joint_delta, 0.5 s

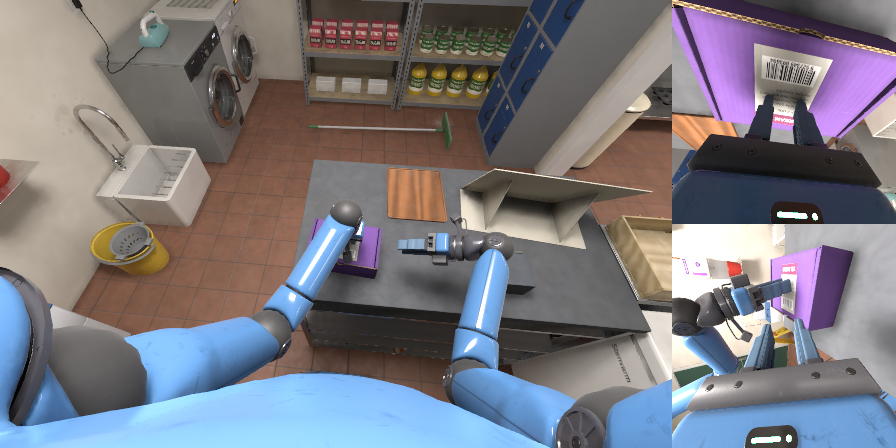R joints 18 7 91 65 -101 168, 498 -146 172, 16 88 -44, 19 -47 -86, 30. L joints -25 17 85 -5 -87 20, 556 17 95, 27 -2 -96, 8 100 0, 30. Torso joints 833. Base. Camera 101 7 866, 55 6 -84, 10 -99 0

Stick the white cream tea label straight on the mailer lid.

R500504493500501499500 L483446560497490516500 B500500500
